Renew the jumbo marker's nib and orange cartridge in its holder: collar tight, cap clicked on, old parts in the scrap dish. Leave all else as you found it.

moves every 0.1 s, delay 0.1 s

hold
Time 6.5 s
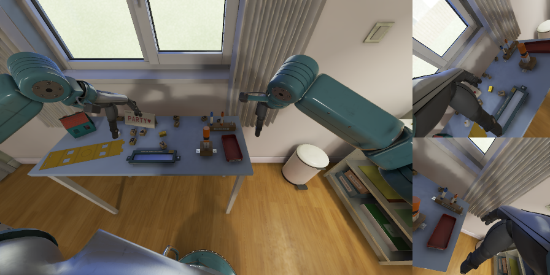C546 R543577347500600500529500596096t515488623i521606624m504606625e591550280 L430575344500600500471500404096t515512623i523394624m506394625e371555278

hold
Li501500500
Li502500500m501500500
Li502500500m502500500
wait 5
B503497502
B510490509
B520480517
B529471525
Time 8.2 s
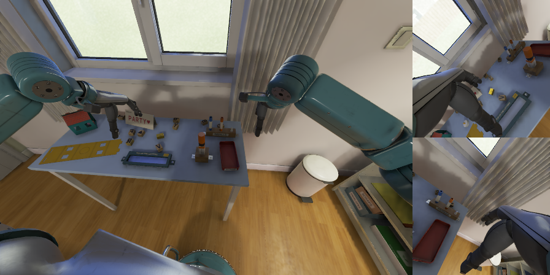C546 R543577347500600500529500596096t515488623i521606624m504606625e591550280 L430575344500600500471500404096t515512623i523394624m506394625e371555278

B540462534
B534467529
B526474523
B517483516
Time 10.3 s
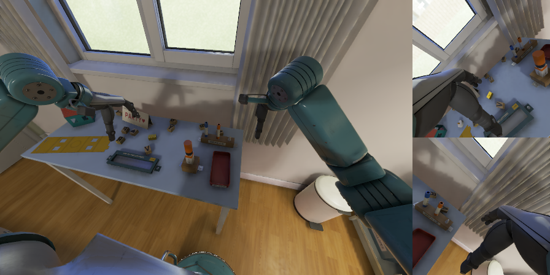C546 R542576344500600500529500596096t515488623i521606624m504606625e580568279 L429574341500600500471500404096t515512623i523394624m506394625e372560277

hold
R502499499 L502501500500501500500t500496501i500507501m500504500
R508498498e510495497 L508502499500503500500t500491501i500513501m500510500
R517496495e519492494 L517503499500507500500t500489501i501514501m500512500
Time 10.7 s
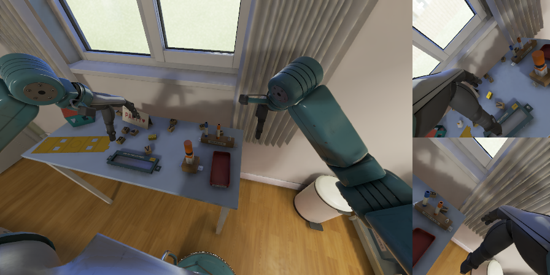C546 R543576344500600500529500596096t515488623i521606624m504606625e580567279 L430574341500600500470500405096t515510624i523399625m506396625e372560277

R527493492e524494491 L530505499500513500500t500487500i501511500m500512500
R531492491 L539508498500516500500t500488500i500511500m500512500e504487518
R526493493 L542509497500518500500t500488500i500511500m500512500e515508525
R516496495 L545508498500519499500t500487500i500511500m500512500
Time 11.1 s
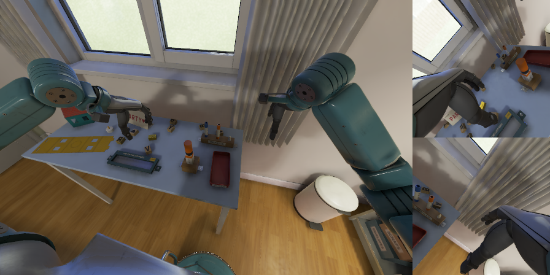C546 R554574341500600500529500596096t515488623i521606624m504606625e589566275 L443577340499600500453500412065t515494624i524416626m506412625e372554282

R507498498 L546509498500519499500t500490500i500505500m500510500
L546509498500519500500t500497500i500504500m500505500
L545509497500519500500t500498500m500503500
L544509497500520500500t500495499i500504499m500503499
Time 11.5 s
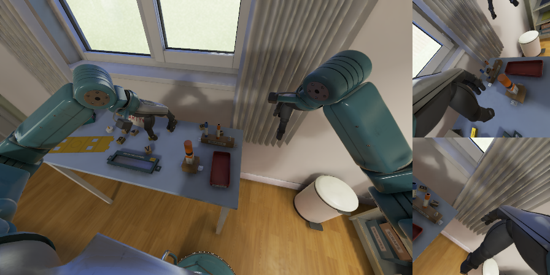C546 R557573340500600500529500596096t515488623i521606624m504606625e592565273 L464581339499600500428500431045t515484624i524424626m506423625e388567297

L541511498500519499500t499500500i500500499m500501500
L535515498500519499500t500499500i500499500
L523521499500519499500
L512527499500519500500
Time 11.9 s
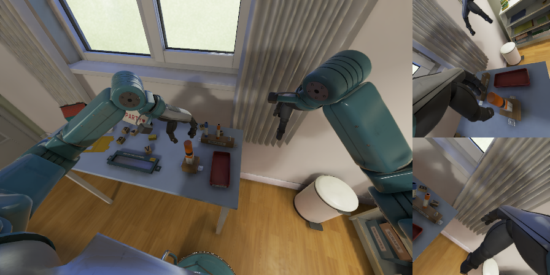C546 R557573340500600500529500596096t515488623i521606624m504606625e592565273 L479588338500600500411500454043t515482624i524424625m506424625e398573303

L504530499500518500500
L500530500500517500500
L499527500500514500500
L500522500500511499500
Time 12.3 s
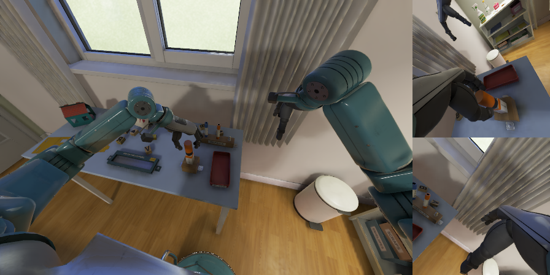C546 R557573340500600500529500596096t515488623i521606624m504606625e592565273 L480599338499600500403499475043t515482624i524424625m506424625e399576301

L500515500500508499500
L500508500500509500500
L500503500500517500500
L500501500500528500500
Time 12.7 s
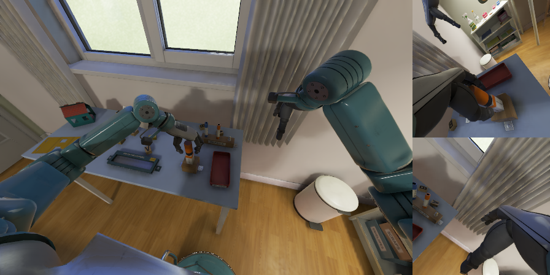C546 R557573340500600500529500596096t515488623i521606624m504606625e592565273 L480604338500600500400500490043t515482624i524424625m506424625e399578300

L500500500500540500500
L500500501500549500500
L500500501500552500500
L501499500500552500500e537486526
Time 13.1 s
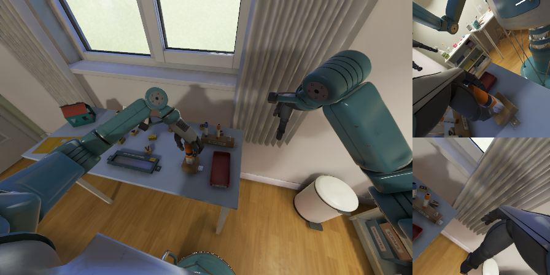C546 R557573340500600500529500596096t515488623i521606624m504606625e592565273 L480605338500600499413500549043t515482624i524424625m506424625e407575307

L501499499501552500500e532473527
L500500500501552500500e528463526
L500500501500552500500e529459523
L500500500500552500500e530460519
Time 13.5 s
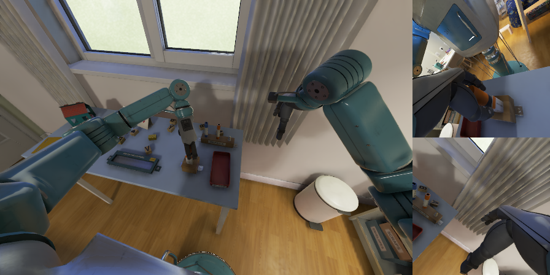C546 R557573340500600500529500596096t515488623i521606624m504606625e592565273 L480605337500600500471500596043t515482624i524424625m506424625e421565318

L500500500500552500500e530461515
L500500500500548500500e527464510
L499500500500539500500e522471507
L499501500500528500500e513480503
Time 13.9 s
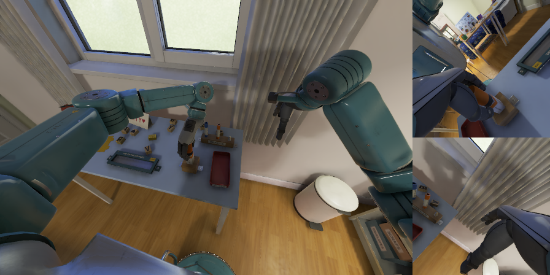C546 R557573340500600500529500596096t515488623i521606624m504606625e592565273 L480604338500600500541500591043t515482624i524424625m506424625e433549324

L499501500500514500500
hold
hold
Lt500499500i500502500m501502500
L501501500500498500500t500493500i500507500m501507500e500495500
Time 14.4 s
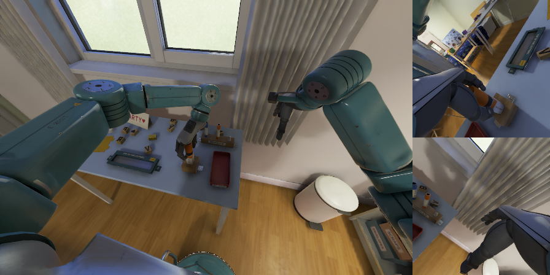C546 R557573340500600500529500596096t515488623i521606624m504606625e592565273 L480604338500600500557500582043t515482624i524424625m506424625e437544325

L500502500t500488500i500512500m500512500e500493500
L500501500500498500500t500489500i500512500m500512500e500494500
L500501500500498500500t500491500i500506500m500505500
L500501500500498500500t500500499i500501500
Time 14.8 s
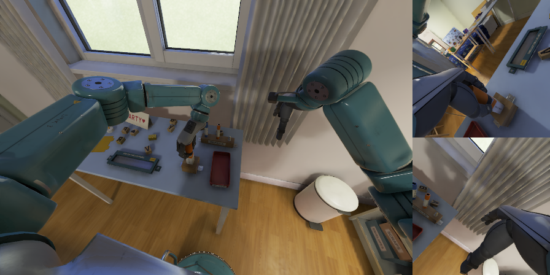C546 R557573340500600500529500596096t515488623i521606624m504606625e592565273 L480605338500600500556500583024t515474625i524435626m506434626e437542325

L500501500500498500500t501486496i499506498m499507497
L500501500500498500500t503472489i498514495m499514493
L500501500500498500500t504463484i497518493m499519491
L500500500500496500500
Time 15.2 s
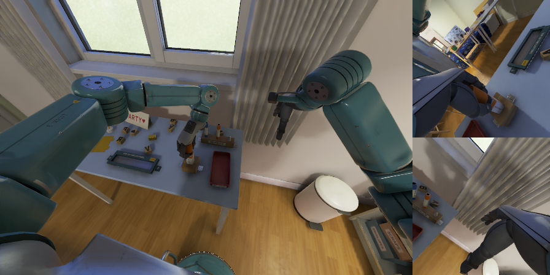C546 R557573340500600500529500596096t515488623i521606624m504606625e592565273 L480605338500600500553500585021t515472624i524437625m506436625e437542325

L500500500500487500500t504464484i496518494
L500500500500475500500
L500500499500462500500i497517493m499519491e477502498
L501500499500452499500
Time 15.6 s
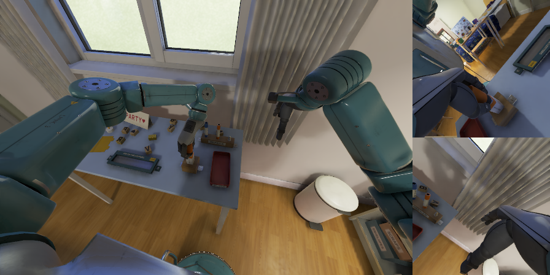C546 R557573340500600500529500596096t515488623i521606624m504606625e592565273 L480605338499600500536500593019t512471624i524438625m507435625e434543325

R500500500 L501500500500447500500t512465485i497515494
L501500500500446500500t514468487i497512496m497519492
L501500501501446500500
L500500501501446500500t510467486i497515495e452498482
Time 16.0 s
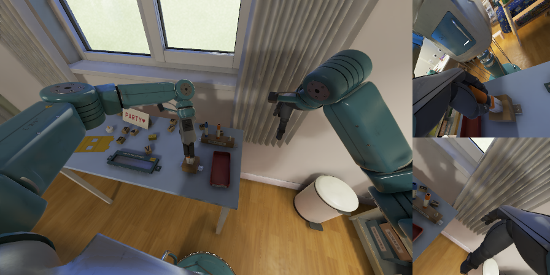C546 R557573340500600500529500596096t515488623i521606624m504606625e592565273 L480605337499600500455500589019t514471624i524438625m506436625e414545321

L499500501500446500500t505468487i497516494m500517493
L499500501500446499500
L499500500500450499500e463490479
L498501500501453500500t501469487m500516492
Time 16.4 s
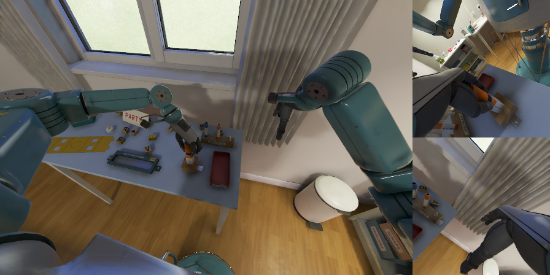C546 R557573340500600500529500596096t515488623i521606624m504606625e592565273 L480605338499600500408499540019t518471624i525437626m506437625e400544315

L499501500500457500500
L499500500500461500500t501470488i496516494m499515493
L499501500500464500500e494493495
L499501500500464501500
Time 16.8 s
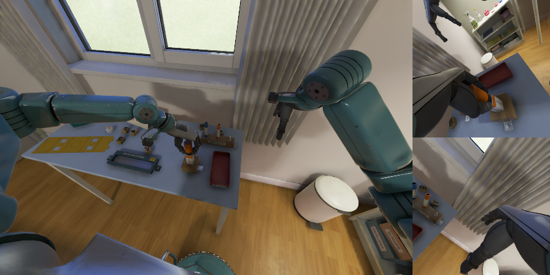C546 R557573340500600500529500596096t515488623i521606624m504606625e592565273 L480605338500600500402500478019t517471624i525437626m507436625e391539309

L499500500500462501500
L500501500500459500500t502468487i497517493m499517492
L500501500500454500500
L500500500500449500500e528509519
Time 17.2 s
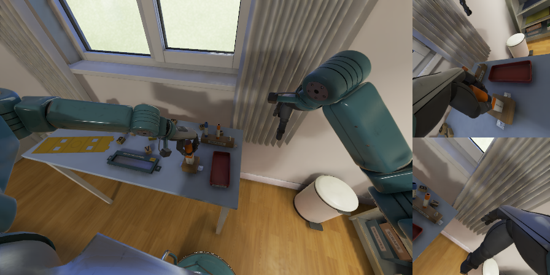C546 R557573340500600500529500596096t515488623i521606624m504606625e592565273 L480605337500600500428499430019t517471624i524437625m505436625e392540309

L500500501500446500500t502466485i497518493m501518492
L500500501500446500500t502465484
L499500500500446500500m500518491e549511521
L500500500500447501500e550506518
